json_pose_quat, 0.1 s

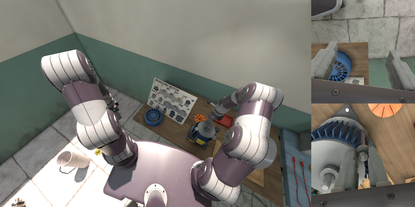R 455 -283 202, 0 -1 -100, 79 -61 0, 21. L 269 378 297, 1 0 -100, 47 88 0, 80. Base. Camera 12 20 921, 55 16 -82, 27 -96 0
{"right": {"position": [0.455, -0.283, 0.202], "rotation": [0.002, 0.897, 0.442, -0.002], "gripper": 0.021}, "left": {"position": [0.269, 0.378, 0.297], "rotation": [0.004, 0.243, 0.970, 0.001], "gripper": 0.080}, "base": [0.000, 0.000, 0.000]}

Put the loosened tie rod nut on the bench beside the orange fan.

{"right": {"rotation": [0.003, 0.967, 0.254, 0.001]}}
